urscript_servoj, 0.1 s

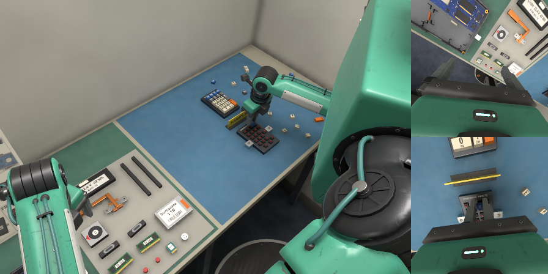R joints -21 16 10 114 17 -90 21, 339 -391 50, 8 -3 -100, -40 -91 0, 16. L joints 46 50 -52 103 64 -97 42, 560 310 256, 0 0 -100, 0 -100 0, 110. Torso joints 872. Base. Camera 214 486 943, 21 -62 -76, -92 -39 6
servoj([-0.3664, 0.2766, 0.1753, 1.9888, 0.2934, -1.5720, 0.3717]) # right
rq_move(218) # right
servoj([0.7957, 0.8643, -0.9071, 1.7935, 1.1145, -1.6911, 0.7365]) # left
rq_move(0) # left
set_torso([0.872])
set_base([0.000, 0.000, 0.0000])

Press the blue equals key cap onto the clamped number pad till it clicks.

servoj([-0.3669, 0.2733, 0.1716, 1.9728, 0.2889, -1.5542, 0.3693]) # right
rq_move(255) # right
set_base([0.000, 0.000, 0.0002])
